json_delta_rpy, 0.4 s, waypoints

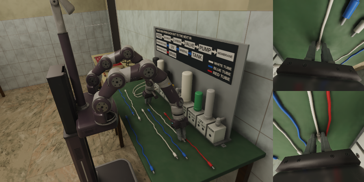R 468 -349 18, 1 -29 -96, 100 5 0, 19. L 446 120 22, -3 30 -95, -100 -5 1, 22. Base. Camera 3 -1020 759, 26 85 -46, 94 -34 -9

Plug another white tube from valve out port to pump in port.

{"right": {"position": {"x": -0.3, "y": 1.3, "z": -4.1}, "rotation": {"roll": -0.4, "pitch": 0.4, "yaw": -0.4}}, "left": {"position": {"x": 0.6, "y": 0.3, "z": -8.0}, "rotation": {"roll": 0.0, "pitch": -0.1, "yaw": -0.1}}, "base": {"forward": 0.0, "left": 0.2, "turn_left": 0.0}}
